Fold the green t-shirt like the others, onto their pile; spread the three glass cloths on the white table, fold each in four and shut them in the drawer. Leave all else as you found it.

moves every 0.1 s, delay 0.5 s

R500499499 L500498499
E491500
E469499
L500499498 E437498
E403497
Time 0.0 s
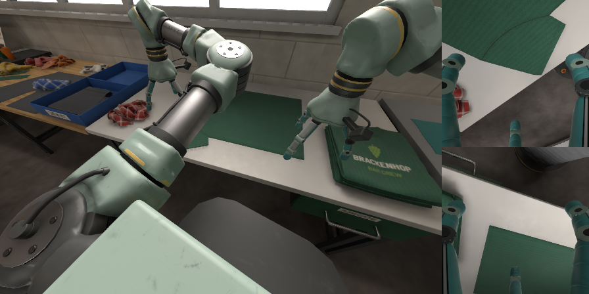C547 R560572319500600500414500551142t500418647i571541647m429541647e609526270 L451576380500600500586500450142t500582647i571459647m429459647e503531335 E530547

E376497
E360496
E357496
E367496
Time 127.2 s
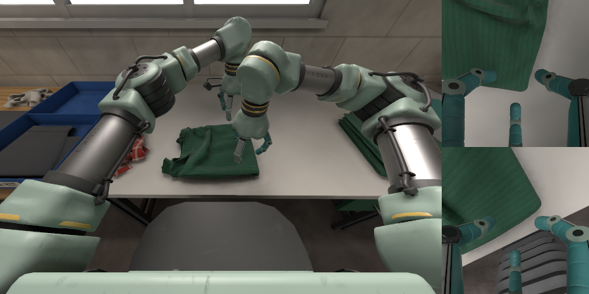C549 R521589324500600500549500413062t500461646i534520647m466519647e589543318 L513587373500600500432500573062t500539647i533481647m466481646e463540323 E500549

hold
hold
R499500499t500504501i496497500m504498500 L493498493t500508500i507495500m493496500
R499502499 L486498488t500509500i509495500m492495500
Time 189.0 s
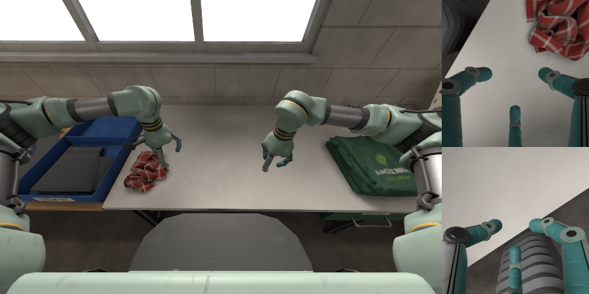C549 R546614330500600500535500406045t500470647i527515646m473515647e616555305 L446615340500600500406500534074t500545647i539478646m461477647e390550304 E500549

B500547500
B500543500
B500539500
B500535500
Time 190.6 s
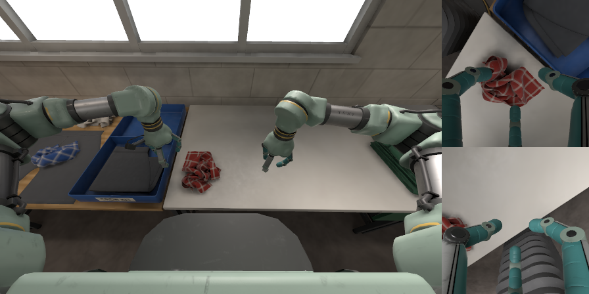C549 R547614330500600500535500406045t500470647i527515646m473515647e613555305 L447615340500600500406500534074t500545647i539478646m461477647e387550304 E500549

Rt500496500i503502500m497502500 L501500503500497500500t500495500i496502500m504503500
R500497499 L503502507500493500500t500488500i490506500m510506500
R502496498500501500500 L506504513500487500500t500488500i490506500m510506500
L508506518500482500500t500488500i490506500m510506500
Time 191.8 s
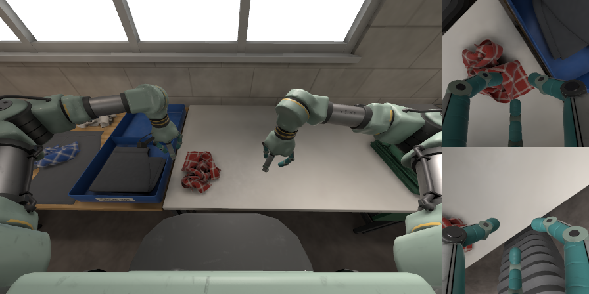C549 R547613330500600500533500406052t500466647i530517646m471517647e612555305 L450618348500600500400500507042t500528647i525486646m474485647e391550308 E500549

R502495498500502500500 L507508517501478500500
R501495498 L506508516501478500500
R501495498 L506508515501478500500
R501495498500501500500 L505508514500478500500
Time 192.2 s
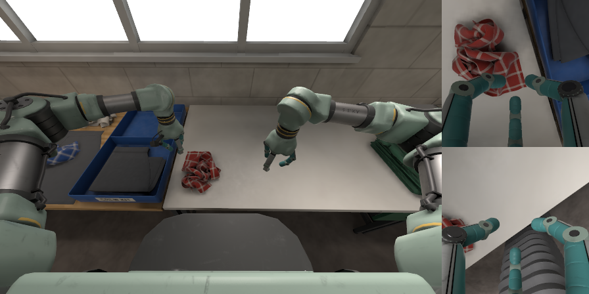C549 R547612330500600500531500405052t500466647i530517646m471517647e613554304 L452621355500600499402500483029t500523645i519489644m481489645e397551311 E500549

R501495498500502500500 L505509513500478500500
R501494498 L504509512500478500500
R502494499501502500500 L504509510501478500500
R502494499 L503509510501478500500
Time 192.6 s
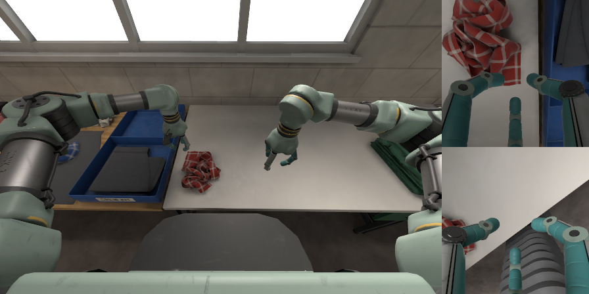C549 R548610329500600500529500404052t500466647i530517646m471517647e613553304 L455624361500600500409500459038t500527647i523487646m477486647e402552314 E500549

R502493498500502500500 L502513511501478500500
R503491497500503500500 L503518513500478500500
R504489497500504500500 L503524515500477500500
R504488497500505500500 L503528516500478500500
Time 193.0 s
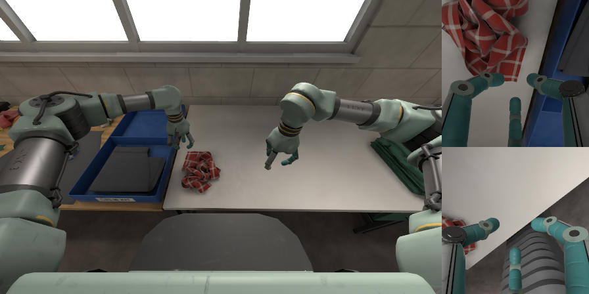C549 R548609329500600500528500404052t500466647i530517646m471517647e614553304 L456627365500600499422500438038t500527647i523487646m477486647e406553317 E500549

R505488497500505500500 L502531514501478500500
R504487497500505500500 L501531512501479500500
R504488497500504500500 L500528507501481500500
R502490498500503500500 L500522504501485500500
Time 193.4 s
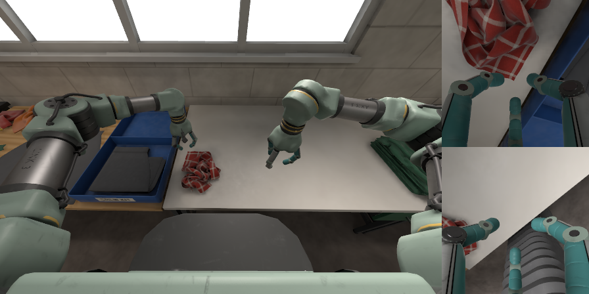C549 R549607329500600500525500403052t500466647i530517646m471517647e614551303 L457632370500600500440500420038t500527647i523487646m477486647e410555318 E500549

R501494498 L500513501
hold
L500501499500498500500
hold
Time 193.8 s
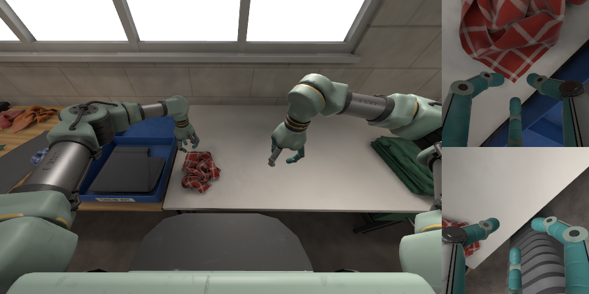C549 R551604328500600500520500402052t500466647i530517646m471517647e616550302 L458643374500600500461500408038t500527647i523487646m477486647e416561320 E500549

hold
hold
L500507498
L501516498
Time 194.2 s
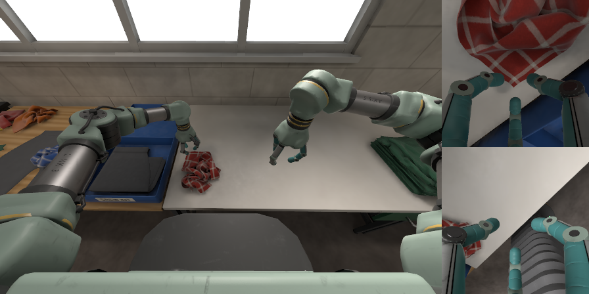C549 R551602328500600500518500402052t500466647i530517646m471517647e616549301 L458647375500600500471500404038t500527647i523487646m477486647e419565321 E500549

L502524498
L503525499
L502521499
L501514499
L500508498
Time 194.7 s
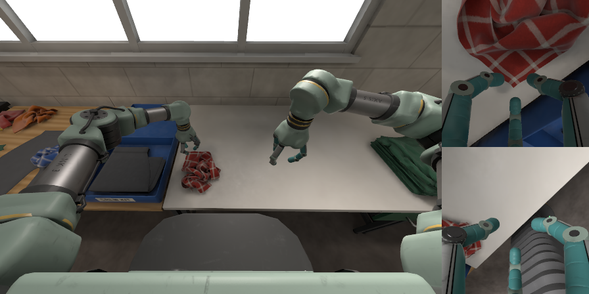C549 R551602328500600500518500402052t500466647i530517646m471517647e616549301 L458649375500600500471500404038t500527647i523487646m477486647e420567321 E500549

L500505498
hold
L499501498
Li500499500
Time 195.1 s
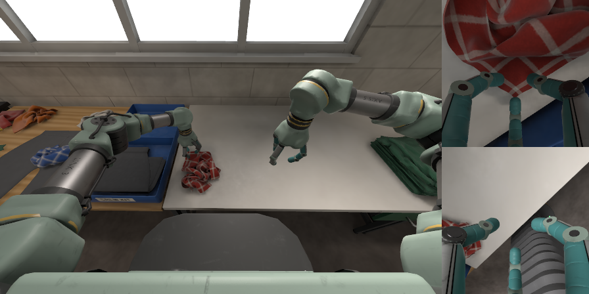C549 R551602328500600500518500402052t500466647i530517646m471517647e616549301 L459656375500600500471499404038t500527647i523487646m477486647e422571321 E500549

hold
hold
L500501498t500495500i496502500m504502500
L500501497
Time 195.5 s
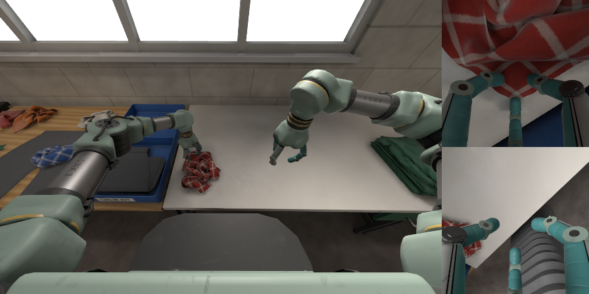C549 R551602328500600500518500402052t500466647i530517646m471517647e616549301 L459658376500600500472500404038t500527647i523487646m476486647e423573321 E500549

Lt500495500m504502500
L501501496t500495500i496502500m504502500
Lt500496500m504502500
L501501496t500496500i497502500m503502500
Lt500496500i497502500m503502500
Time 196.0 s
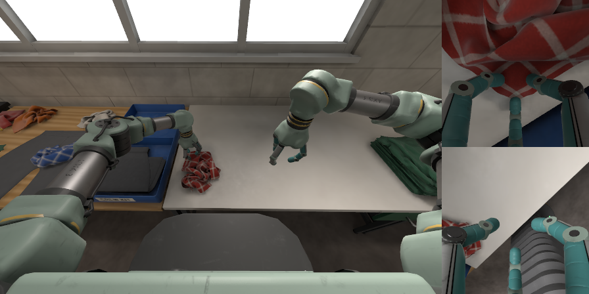C549 R551602328500600500518500402052t500466647i530517646m471517647e616549301 L459658376500600500472500404034t500525647i522488646m478487646e423573321 E500549

L501501496t500496501i497502501m503502501
Lt500496501i497502501m503502501
L500501496t500496500i497502500m504502500
L500501496t500495500i496503500m504503500
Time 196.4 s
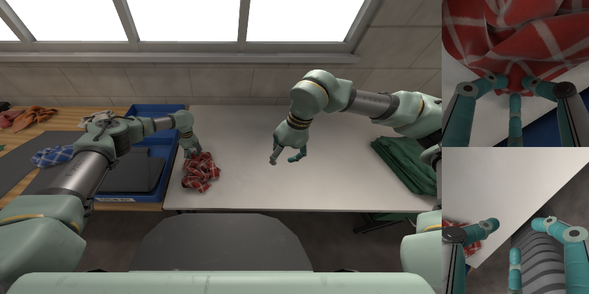C549 R551602328500600500518500402052t500466647i530517646m471517647e616549301 L460658375500600500472500404022t500518646i517490646m483490646e423573321 E500549

L501501496t500495500i496503500m504503500
L501501496t500495500i496502500m504503500
Lt500495500i496503500m504503500
Lt500494500i495503500m505503500
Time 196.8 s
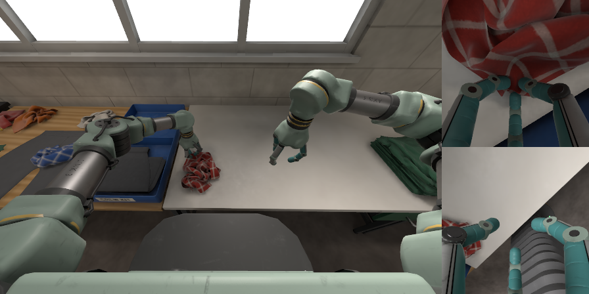C549 R551602328500600500518500402052t500466647i530517646m471517647e616549301 L460658375500600500471500404014t500513647i514492647m486492647e423572321 E500549

Lt500499499m501501499
Lt500497498i498502498m503502498
Lt500483491i482512488m519512488
Lt500471482i469519473m533519473
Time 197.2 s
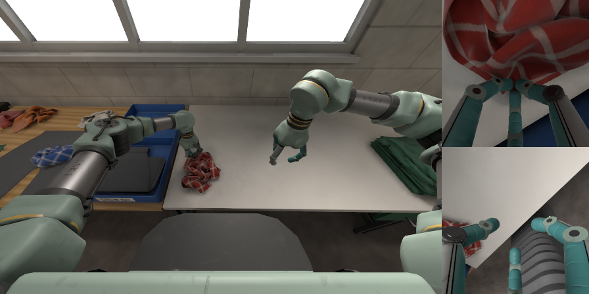C549 R551602328500600500518500402052t500466647i530517646m471517647e616549301 L461658374500600500472500404006t500509647i510494647m490494647e423572321 E500549

Lt500464473i461524459m541524459
L499502497
hold
L499499497i464522461
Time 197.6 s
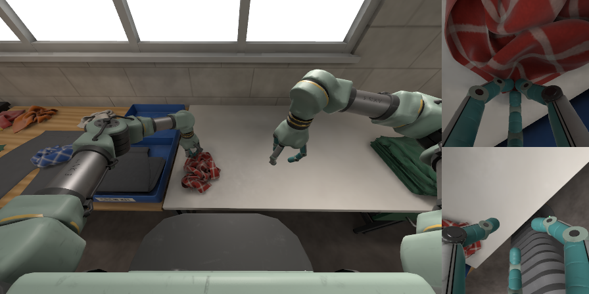C549 R551602328500600500518500402052t500466647i530517646m471517647e616549301 L461658374500600500472500404004t500508647i509494647m490494647e423572321 E500549

L500493496
L501485495
L502474495
L504467494e494477502
R500498498 L506464492
L507464490
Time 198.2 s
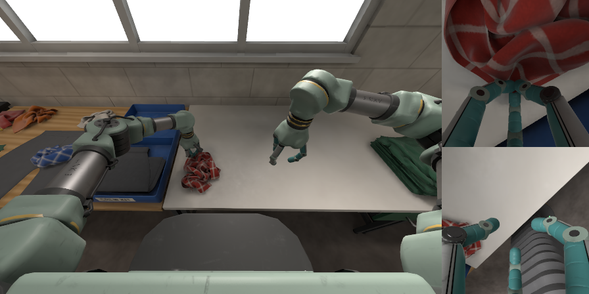C549 R551602328500600500518500402052t500466647i530517646m471517647e616549301 L461658374500600500471500404001t500506647i506495646m491494647e423572321 E500549

L508464489
L508467490
L508473491
L506481493
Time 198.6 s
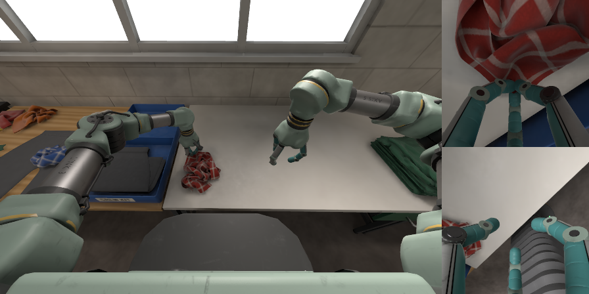C549 R551602328500600500518500402052t500466647i530517646m471517647e616549301 L462650373500600500471500404001t500506647i506495646m491494647e420565321 E500549

L503489495
hold
hold
hold
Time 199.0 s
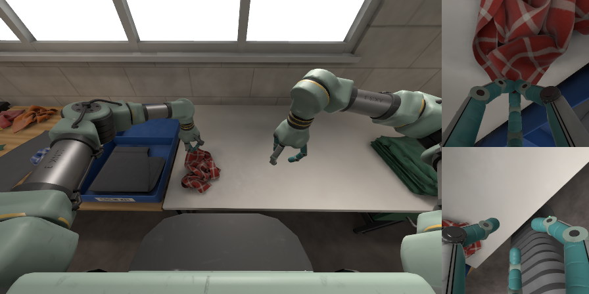C549 R551601328500600500518500402052t500466647i530517646m471517647e616548301 L464641370500600500471500404001t500506647i506495646m491494647e418559321 E500549

hold
hold
hold
hold
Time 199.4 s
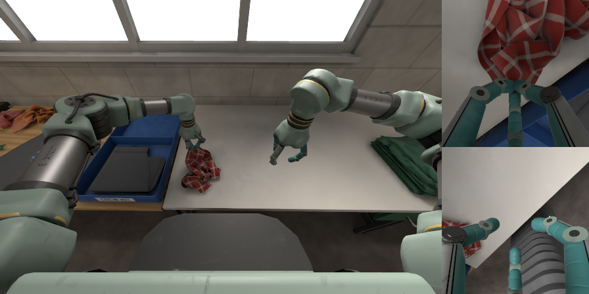C549 R551602328500600500518500402052t500466647i530517646m471517647e616548301 L466636369500600500472500404001t500506647i506495646m491494647e417556321 E500549

hold
hold
hold
hold
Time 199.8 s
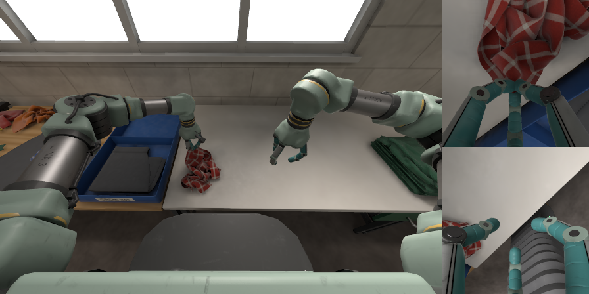C549 R551602328500600500518500402052t500466647i530517646m471517647e616548301 L466636369500600500472500404001t500506647i506495646m491494647e418556321 E500549

hold
hold
hold
hold
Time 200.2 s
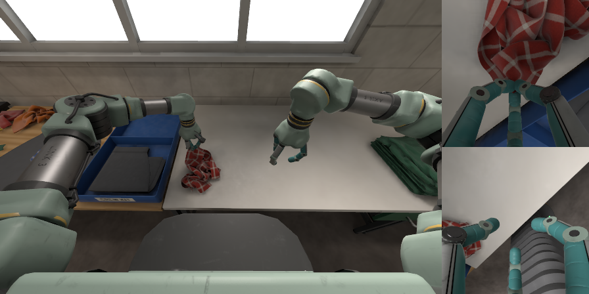C549 R551602328500600500518500402052t500466647i530517646m471517647e616548301 L466636369500600500472500404001t500506647i506495646m491494647e417556321 E500549

hold
hold
hold
hold
hold
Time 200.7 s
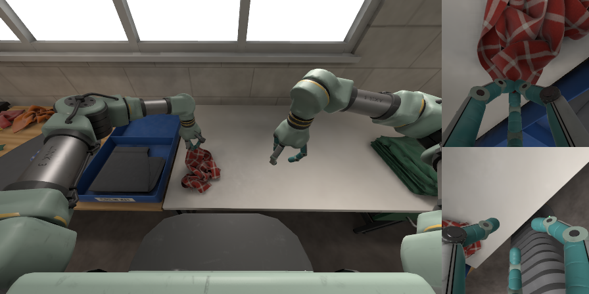C549 R551602328500600500518500402052t500466647i530517646m471517647e616548301 L466636369500600500472500404001t500506647i506495646m491494647e418556321 E500549

hold
hold
hold
hold
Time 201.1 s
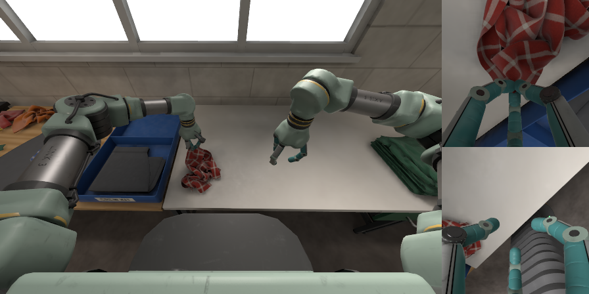C549 R551602328500600500518500402052t500466647i530517646m471517647e616548301 L466636369500600500472500404001t500506647i506495646m491493647e418556321 E500549

hold
hold
hold
L500497498
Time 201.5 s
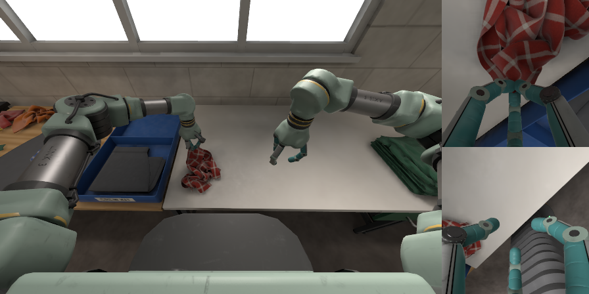C549 R551602328500600500518500402052t500466647i530517646m471517647e616548301 L466636369500600500472500404001t500506647i506495646m491493647e418556321 E500549

L501490497501502499500
L503480495502503499500
L505466492504505499500
L508455490505506499500
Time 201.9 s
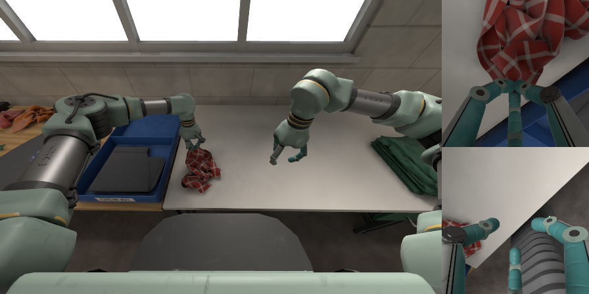C549 R551602328500600500518500402052t500466647i530517646m471517647e616548301 L466636369500600500472500404001t500506647i506495646m491493647e418556321 E500549

L510449488506508499500
L511446487506508499500
L511446487506508498500
L512445488506508498500
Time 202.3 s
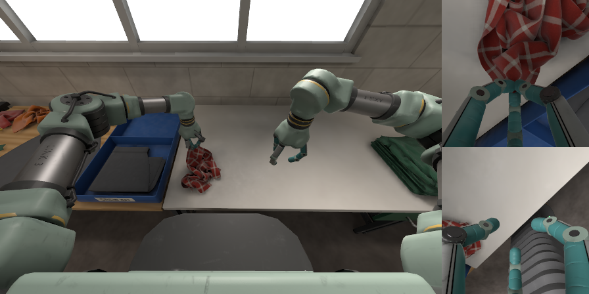C549 R551602328500600500518500402052t500466647i530517646m471517647e616548301 L466633368500600501470501405001t500506647i506495646m491493647e417555321 E500549

L513446488505508498500
L513446489505508499500
L514446488506508499500
L514445489508508498500
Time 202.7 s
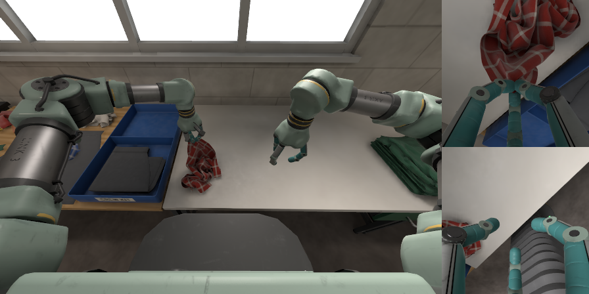C549 R551602328500600500518500402052t500466647i530517646m471517647e616548301 L470617365502600508462508408001t500506647i506495646m491493647e413545319 E500549

L514445489510509497500
L514446489511510497500
L515446489512510496500i464523461
L516447489513510496500
